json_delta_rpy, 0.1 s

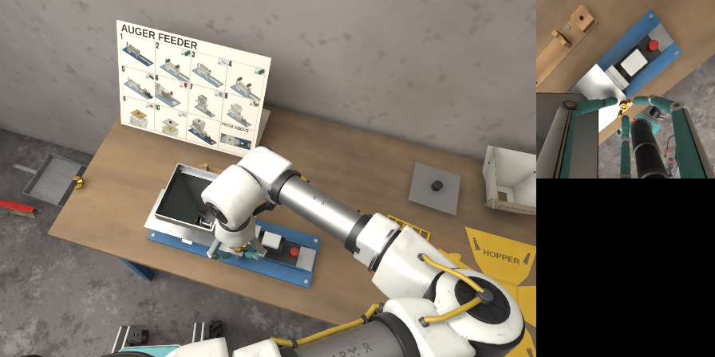R 316 -306 104, 0 -1 -100, -100 1 0, 36, tips 0 -24 199, 21 12 199, -21 12 199. Base. Camera 72 -327 933, 46 -6 -89, -5 -100 4

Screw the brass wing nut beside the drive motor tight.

{"arm": {"position": {"x": -0.1, "y": -0.2, "z": 5.4}, "grip": 0.21}}
